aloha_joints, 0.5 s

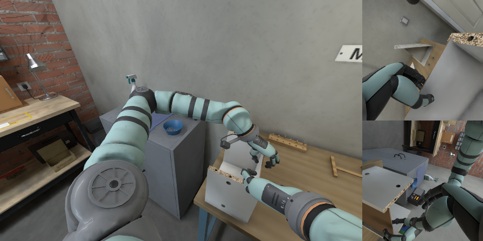R joints 73 23 -56 132 61 -85 10, 336 125 286, 77 29 -57, -35 94 1, 30, tips 12 17 105, 17 60 105, 3 60 106. L joints 75 77 -72 113 -92 44 139, 479 177 198, 26 -2 -96, -27 96 -10, 19, tips 13 -23 104, 18 -56 105, 3 -55 105. Torso joints 323. Base. Head 53 31. Camera 75 74 593, 49 68 -54, 80 -60 -4
[1.305, 1.341, -1.257, 1.973, -1.599, 0.764, 2.418, 0.24, 0.013, -0.023, 0.104, 0.018, -0.056, 0.105, 0.003, -0.055, 0.105, 1.277, 0.406, -0.970, 2.295, 1.061, -1.484, 0.177, 0.37, 0.012, 0.017, 0.105, 0.017, 0.060, 0.105, 0.003, 0.060, 0.106, 0.323, 0.000, 0.000, 0.000, 0.925, 0.543]

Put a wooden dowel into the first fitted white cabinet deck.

[1.438, 1.386, -1.239, 1.966, -1.505, 0.879, 2.377, 0.24, 0.012, -0.023, 0.104, 0.017, -0.055, 0.105, 0.003, -0.055, 0.105, 1.283, 0.406, -0.966, 2.297, 1.067, -1.489, 0.181, 0.37, 0.012, 0.017, 0.105, 0.017, 0.060, 0.105, 0.003, 0.060, 0.106, 0.321, 0.000, 0.000, 0.000, 0.924, 0.544]
